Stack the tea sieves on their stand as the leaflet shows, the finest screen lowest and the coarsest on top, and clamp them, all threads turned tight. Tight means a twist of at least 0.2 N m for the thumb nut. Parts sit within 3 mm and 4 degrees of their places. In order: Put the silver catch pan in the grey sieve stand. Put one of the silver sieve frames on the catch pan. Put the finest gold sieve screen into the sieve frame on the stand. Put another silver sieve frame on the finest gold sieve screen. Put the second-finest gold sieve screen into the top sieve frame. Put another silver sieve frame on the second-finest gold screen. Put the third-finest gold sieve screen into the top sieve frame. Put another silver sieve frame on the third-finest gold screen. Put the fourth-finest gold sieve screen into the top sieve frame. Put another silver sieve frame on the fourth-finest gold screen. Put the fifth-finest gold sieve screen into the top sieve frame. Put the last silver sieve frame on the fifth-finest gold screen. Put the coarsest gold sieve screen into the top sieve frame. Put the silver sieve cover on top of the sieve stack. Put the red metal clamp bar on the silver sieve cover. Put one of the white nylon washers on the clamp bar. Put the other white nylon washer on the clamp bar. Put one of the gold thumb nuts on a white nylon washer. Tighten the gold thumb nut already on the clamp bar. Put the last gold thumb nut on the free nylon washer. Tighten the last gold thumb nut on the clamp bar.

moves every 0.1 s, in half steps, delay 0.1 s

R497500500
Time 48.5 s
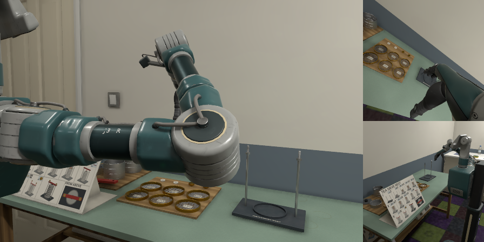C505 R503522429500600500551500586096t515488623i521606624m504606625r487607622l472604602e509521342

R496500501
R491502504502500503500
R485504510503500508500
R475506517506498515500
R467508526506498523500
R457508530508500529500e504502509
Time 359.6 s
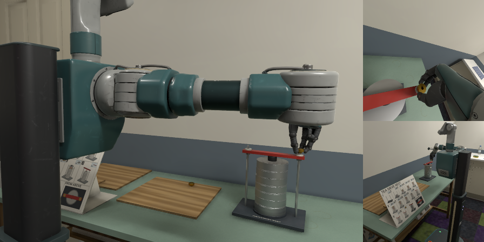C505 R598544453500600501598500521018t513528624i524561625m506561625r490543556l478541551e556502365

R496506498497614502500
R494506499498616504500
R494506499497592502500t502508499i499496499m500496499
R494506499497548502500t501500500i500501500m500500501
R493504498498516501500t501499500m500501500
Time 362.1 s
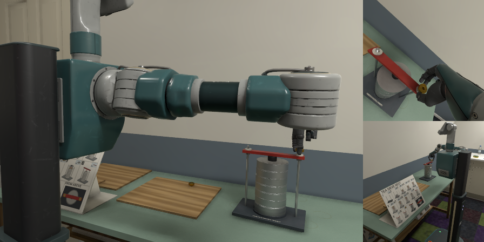C505 R597545453500600499517501599023t516528625i524567626m507566626r490541566l479540559e553503359

R497500500502402499500t499500500i500493500m500494500
R497502500502396499500t499500499i500494499m500500499e525506584
R497504500500394497500t499505498i500498499m500497498
R497502500499426498500t500512497i499497499m500495498r500500499l500500499
R497502500498472501500t500517496i499495498m499493498r500500497l500500497
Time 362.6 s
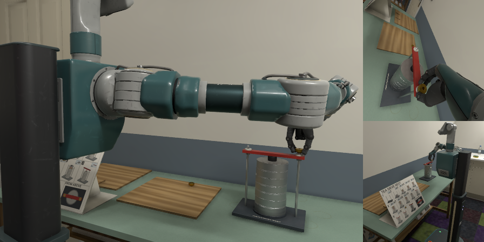C505 R597545453501600501440500580020t517527625i524561625m507563625r490541566l479540559e558504375

R497500500498532501500t499519495i499493498m499493498
R497500502498582501500r500500497l501501498
R497498502500604500500m500493497r500500497l501501498
R497498502501602502500t500512497i499496499m500494498l501501498
R500498503501596502500t501513497i499495499r500500497l500500498
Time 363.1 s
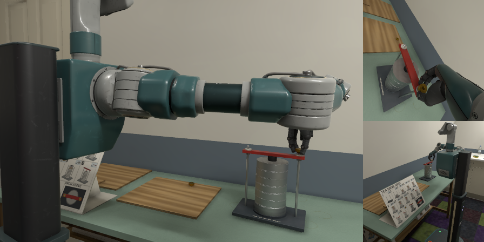C505 R597545453500600499487501599018t515529625i524560625m506563626r490541561l479541555e556504366

R500498503501590502500t501515496m500492497l500500498
R498500501501588502500t502517495i498494498m500491497r500501497l500500498
R498500501501590502500l500501498
R498500501501590502500
R498502501498596501500m499491496r499501499l500501499
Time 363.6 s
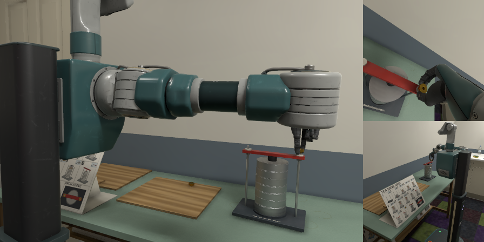C505 R598545453500600500570500571018t515529625i523560625m507563626r490542557l478541552e553502357

R500502500498606501500e520500550
R500502500500612503500
R499504498500614503500e524500587
R500504497497616502500
R499504496495616504500
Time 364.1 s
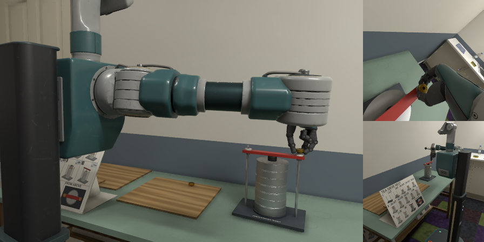C505 R598545453500600501598500480018t515529625i523560625m506563626r490542557l478542551e558503376

R496504495497592502500t501509498i500497499m500496499
R495504496497550502500t500501500i500501500m500500501
Rt500499500m500501500
Rt500499500i499501500m500501500
Rt500498500i500502500m500502499
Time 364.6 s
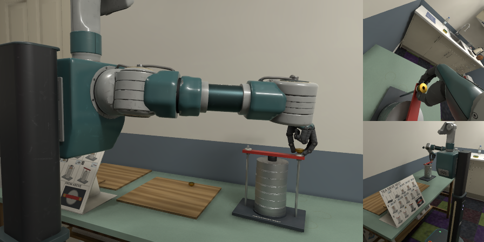C505 R598545453500600500581500441021t515527625i524562626m506565626r490542557l478542551e559504387

Rt500498500i500503500m500503500
R497500500t500493500i500509500m500506500r500500502l500498502
Rt500495500i500507500m500505500r501497504l500499503
Rt500498500r500498506l501498505
Rr500499504l500499503
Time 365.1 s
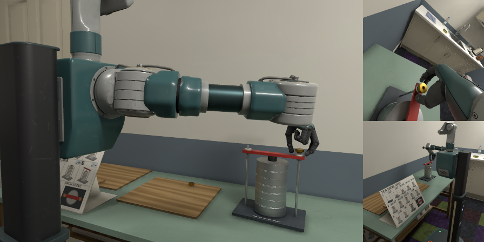C505 R598545453500600500581500441034t515522625i524571626m506571626r490540561l478540555e559504387

R497500500502480499500l500500503e500492480
R497498500502436499500r500500502l500500502
R496498498500402497500r500500502
R496498498500388497500r500500502l501500501
R496498501502386499500r500500502l501500501
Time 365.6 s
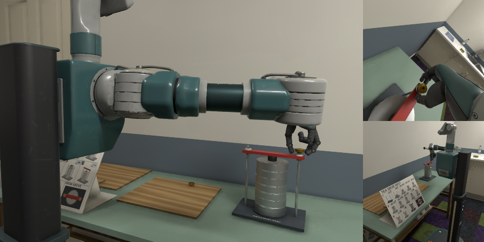C505 R598545453500600499600500497034t515522625i524571626m506571626r490540565l478540558e557503372

R496496501502386499500
R494496499502390496500l500499501
R494496499503398498500
R497498500503406498500t500504500i500497500m500497500
R498498501503410498500t500507500i500494500m500494500
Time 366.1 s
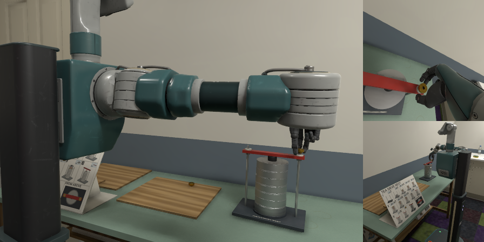C505 R597545453500600499560501580032t515523625i524570626m506571626r490540566l478539560e553503357

R499500498503412498500i500494500m500494500
R499500498502412499500t500506500i500494500m500494500e511498524
R499500498502408499500t500501499i500494499m500494499
R496500501502402499500i500494500m500499499
R496502498502394499500t499505499i500499500m500498499
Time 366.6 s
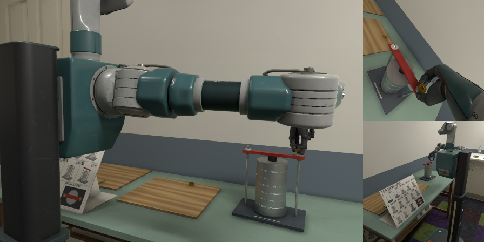C505 R597545453500600500489500599020t516527625i524562625m506563626r490540566l478539560e554503362

R496502498500396497500t499512497i499498499m500496498r500501499l500500499e523506602
R497502500499430498500t499517496i499495498m500493498r500500497l501500497
R496500501499478498500t499518495i499494498
R497500502498538501500r500500497l501501497
R498500501498586501500t499517495r500500497l501501497
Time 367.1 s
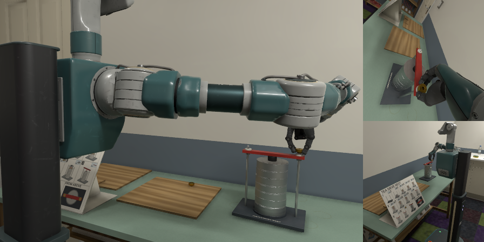C505 R597545453500600500445500583018t516529625i524561625m507563625r490540563l479539556e558504376

R498500501500604500500m499493497r500500497
R498500501500602500500t500512497i499497499m499495498r500500497l500500498
R500500503501596502500t500513497i499496499m499494498r500501497l500500498
R500500503501590502500t500515496i499495498m500493497l500500498
R498500501501588502500t501517495r500501498l500501498
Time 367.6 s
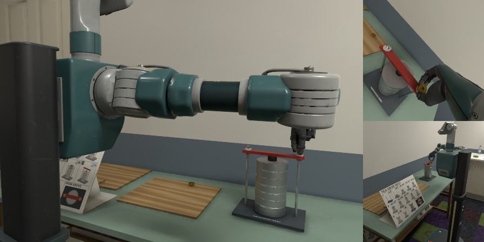C505 R597545453500600499523501597018t515529625i523561625m506563625r490540558l479540553e554503360

R498500501501590502500i499495498
R498500501501590502500m499492497r500501499l500501499
R501502502498596501500l500501499
R500502500498606501500e521500552
R502502499498614501500r499501499
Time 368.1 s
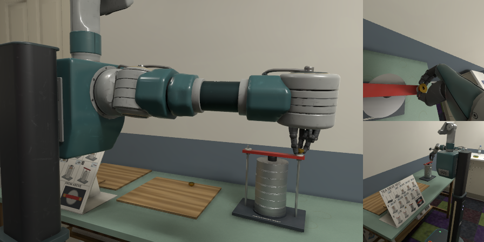C505 R598545453500600500592500539018t515530624i523561625m506564625r490542557l478541551e555503362

R502504499500616503500e525498588
R500504497498616504500
R499504496497614502500t502515496
R499504496497588502500t501507498i500497499m500496499
R496504495497546502500t499500500i500501500m500501500
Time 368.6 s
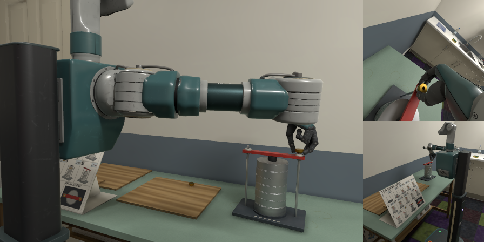C505 R599545453501600501587500451018t515530625i523561625m506563625r490542556l478542551e559503381

Rt500499500
Rt500499500i500502500m500502500
Rt500499500i500502500m500502500
Rt500498500i500504500m500504500
R497500500t500495499i500507500m500505500r500498503l500499501
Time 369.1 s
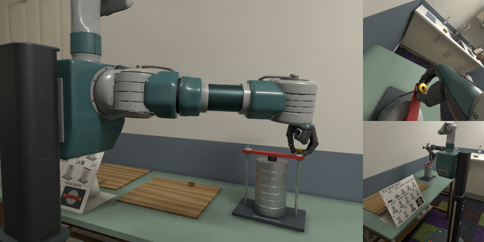C505 R599545453500600500581500441024t515526625i524564625m506566625r490542556l478542551e559504386

Rt500495499m500504500r500498506l501498505
Rt500498500r500498506l500499504
R497500500500484500500r500500503l500500504
R497500500500440497500r500500502l500499504
R497498500500404497500i500501501r500500502l501499504e492488412
